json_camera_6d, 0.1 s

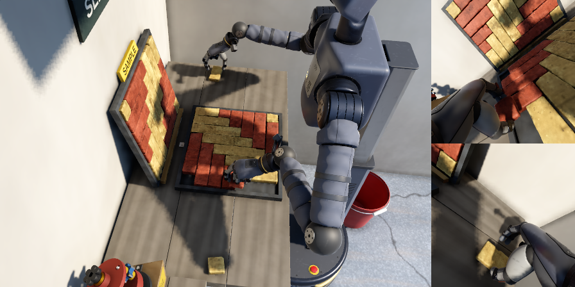R 0 -362 1815, -1 67 74, -100 -8 6, 56, tips 16 11 124, 24 82 126, 6 83 126, -10 40 66, -21 39 60. L 79 129 1379, -23 63 75, 97 24 10, 44, tips 15 -18 124, 23 -76 125, 7 -76 125, -10 -42 56, -22 -42 51. Base. Camera 1176, 2 -66 -75
{"right": {"position": [0.000, -0.362, 1.815], "rotation": [-0.098, 0.739, -0.666, -0.995, -0.077, 0.061], "gripper": 0.056, "thumb": [0.016, 0.011, 0.124], "index": [0.024, 0.082, 0.126], "middle": [0.006, 0.083, 0.126], "ring": [-0.010, 0.040, 0.066], "little": [-0.021, 0.039, 0.060]}, "left": {"position": [0.079, 0.129, 1.379], "rotation": [0.116, -0.743, 0.659, 0.967, 0.237, 0.097], "gripper": 0.044, "thumb": [0.015, -0.018, 0.124], "index": [0.023, -0.076, 0.125], "middle": [0.007, -0.076, 0.125], "ring": [-0.010, -0.042, 0.056], "little": [-0.022, -0.042, 0.051]}, "base": [0.000, 0.000, 0.000]}

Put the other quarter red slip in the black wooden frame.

{"right": {"position": [0.002, -0.374, 1.826], "rotation": [-0.201, 0.733, -0.650, -0.979, -0.150, 0.135], "gripper": 0.057, "thumb": [0.016, 0.011, 0.124], "index": [0.024, 0.083, 0.126], "middle": [0.006, 0.083, 0.126], "ring": [-0.010, 0.040, 0.066], "little": [-0.021, 0.039, 0.060]}, "left": {"position": [0.106, 0.125, 1.382], "rotation": [0.116, -0.740, 0.662, 0.962, 0.249, 0.110], "gripper": 0.029, "thumb": [0.019, -0.058, 0.110], "index": [0.021, -0.054, 0.119], "middle": [0.006, -0.055, 0.118], "ring": [-0.011, -0.042, 0.056], "little": [-0.021, -0.041, 0.052]}, "base": [0.000, 0.000, 0.000]}
